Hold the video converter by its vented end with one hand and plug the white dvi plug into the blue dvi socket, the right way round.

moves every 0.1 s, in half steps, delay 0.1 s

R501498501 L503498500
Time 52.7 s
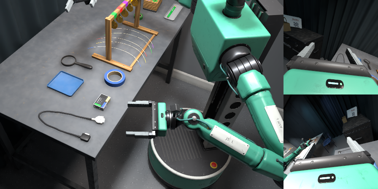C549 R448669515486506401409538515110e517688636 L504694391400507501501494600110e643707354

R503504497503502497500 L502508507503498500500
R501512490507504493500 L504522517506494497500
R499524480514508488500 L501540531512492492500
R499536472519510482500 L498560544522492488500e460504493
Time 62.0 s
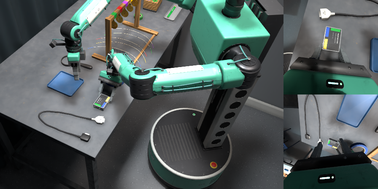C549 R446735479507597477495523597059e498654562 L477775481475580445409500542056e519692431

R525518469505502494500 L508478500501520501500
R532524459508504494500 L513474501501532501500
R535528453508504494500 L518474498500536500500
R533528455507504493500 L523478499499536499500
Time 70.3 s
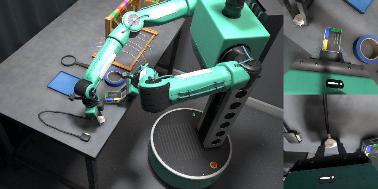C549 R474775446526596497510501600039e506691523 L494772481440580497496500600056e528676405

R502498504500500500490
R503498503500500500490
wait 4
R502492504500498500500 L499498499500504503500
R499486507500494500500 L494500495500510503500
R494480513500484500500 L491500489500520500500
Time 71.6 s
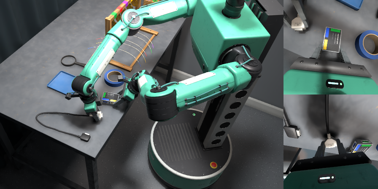C549 R471771450526597502490501599039e505689524 L490773477441580512520500598056e533676396

R482492529501470501500 L485502487500534500500e530506455
R484496529501470501500 L485502487500534500500e529508459
R484498529500470500500 L487500485500536500500e525504469
R484500532500472500500 L487500488500536500500e520492475
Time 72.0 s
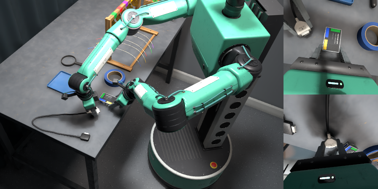C549 R467770455525597508468500595039e505689525 L487774474447580527545500589056e539677387

R486502533500472500500 L485502487500536500500e513484485
R487504532500470500500 L485502487500534500500e506478497
R490508529500470500500 L488500486500534500500e495462514
R496510526500474500500 L488498489501532501500e482442535
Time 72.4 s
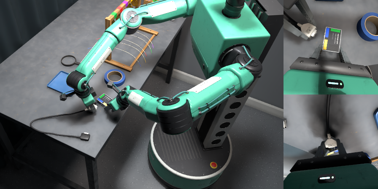C549 R464771461523597513450501587039e504689526 L484775471455580539565500576056e543674383

R498510523500478500500 L490498491500526500500e474438549
R502508518499486501500 L493498493499516501500e479456541
R503504511 L496498496e486478528
R503500506 Le492490515
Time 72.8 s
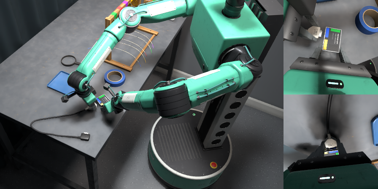C549 R463774466520597516437501577039e503689529 L481775468463580547579500562056e539663390

L501498499e495498509
Le496502504
R503496503500498500500
hold
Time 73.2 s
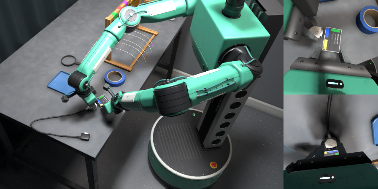C549 R463774466520597516437501577039e502689530 L481775467463580547579500562056e539662391

R503498503500500500500
hold
hold
L502498504
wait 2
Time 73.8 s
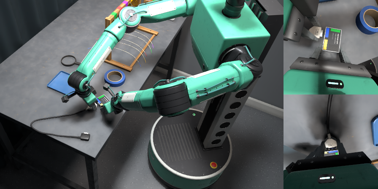C549 R463774466520597516436501577039e502689529 L481775468463580547578500562056e539662391

L503498503
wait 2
R502498507
R503498511
R505498510
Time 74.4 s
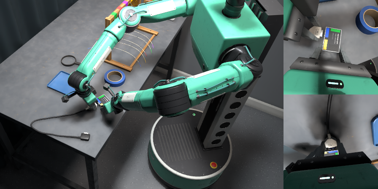C549 R463774466520597516436500577039e502689530 L481775468463580547579500562056e539662390

R506498508
R506496505
R506496505
R506498505
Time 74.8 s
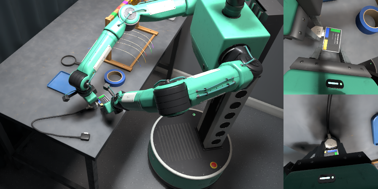C549 R464774467520597516436500577039e502688531 L481775468463580547578500562056e539662390

R506498508
R507496507 L499498501500496500500
R509496508 L497498500500492500500e502518491
R513498509501500499500 L496498499499490501500e505524486
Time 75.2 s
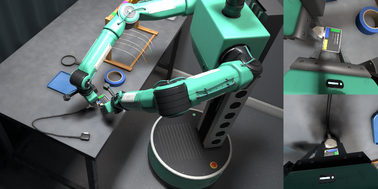C549 R464774468520597516436500577039e501687533 L481775468462580547578500563056e539662390

R515498511503500497500 L493498496497488500500
R516498512 L490498493497486500500
R518498513 L488500492497486503500e509534478
R517498511503500494500 L487500491497486503500e509536478
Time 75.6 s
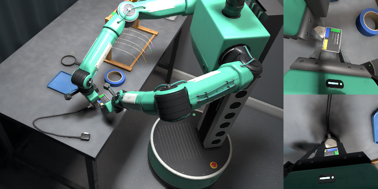C549 R465774469519597516436500577039e500685535 L481775469461580546576500565056e540665388

L487498488496486502500e504522490
Le501516496
hold
hold
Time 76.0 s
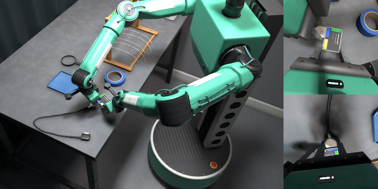C549 R465774469519597516436500577039e500685535 L481775469460580545575500566056e541668386

hold
L485500487497492503500
L485500487497496503500
R510498504 L488498489497498500500
R506498500503500497500 L491498492497498500500
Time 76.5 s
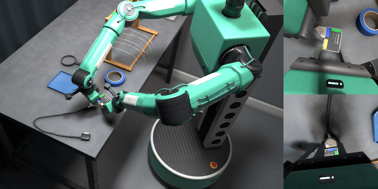C549 R466774469519597516436500577039e500685535 L481775468461579546577500564056e541667387

R504498498 L497498497497500500500
R504498498500498500500 L504498501499504499500
R501498499
L503498506
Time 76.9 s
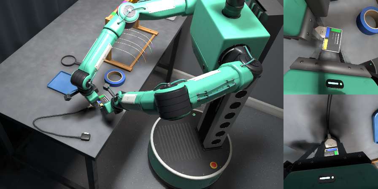C549 R465774469520597516436500577039e500686534 L481775467462580546578500563056e540663389

R500498500500500500500
hold
hold
R500496500
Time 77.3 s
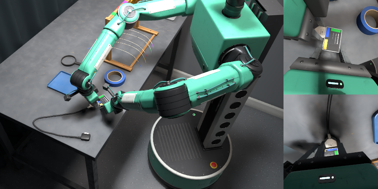C549 R465774469520596517436500577039e501687533 L480775467462580546578500563056e539663390

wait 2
R503498503
R504498504499500501510 L506500505501504499510
R504498504499500501507 L506500505500504500505
L503500503
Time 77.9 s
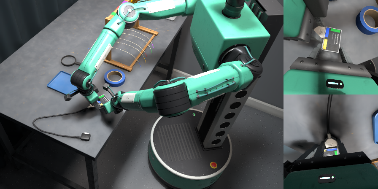C549 R465774469520597516436500577049e500686534 L481775468463580547579500562066e539662390

L503500503500500500500
R501496501 L501496501
R500488500 L506488497
R499474499 L512476492
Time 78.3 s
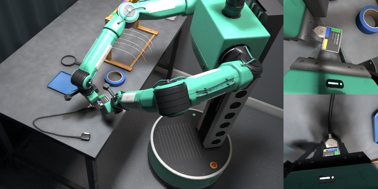C549 R465774469520597516436500577046e500686534 L481775468463580547579500562061e539662391

R496456499 L520460483
R491440498 L529446477e532456480
R490428502 L540440471e548460462
R490424508500500500540 L551442468501500499528e556464456
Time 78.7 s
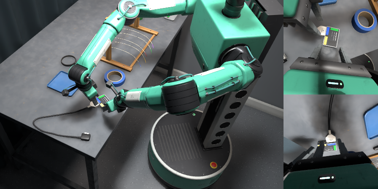C549 R463764468520597516436500577046e500682534 L485766463463580547578500562061e544655387

R490428526500500500540 L562448470e562468456
R489436542500500500540 L571458473500502500500e567482450
R493456543500500500521 L575468474e571498446
R497474533 L575476477e571508449
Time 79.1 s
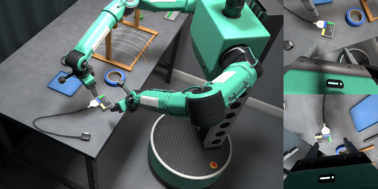C549 R461749474519597516436500577088e499672540 L498755455463580547579500562089e560650374

R501490520 L562484483e556510462
R500494508 L542490490e537508477
L522496496
hold
